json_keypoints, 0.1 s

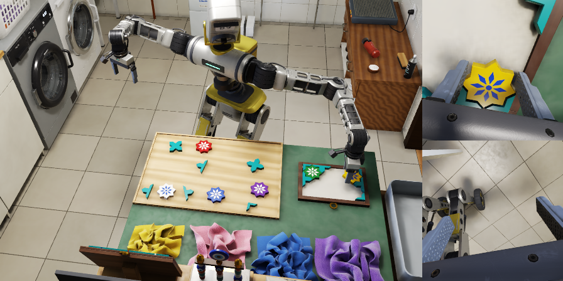R 280 -380 194, 0 0 -100, 0 -100 0, 110. L 121 667 33, 1 0 -100, -89 -46 -1, 63. Base. Camera 1325 901 1413, -55 -42 -72, -58 81 -3
{"right": {"points": [279.8, -379.9, 313.9, 279.9, -314.9, 193.9, 279.7, -444.9, 193.9]}, "left": {"points": [120.1, 666.6, 153.5, 84.0, 647.5, 33.3, 157.7, 685.6, 33.7]}, "base": [0.0, 0.0, 0.000]}

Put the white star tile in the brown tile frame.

{"right": {"points": [279.7, -380.0, 314.0, 279.7, -315.0, 193.9, 279.5, -445.0, 194.0]}, "left": {"points": [125.5, 661.9, 171.5, 87.8, 643.2, 51.7, 161.9, 680.7, 51.3]}, "base": [-0.1, 0.0, 0.000]}
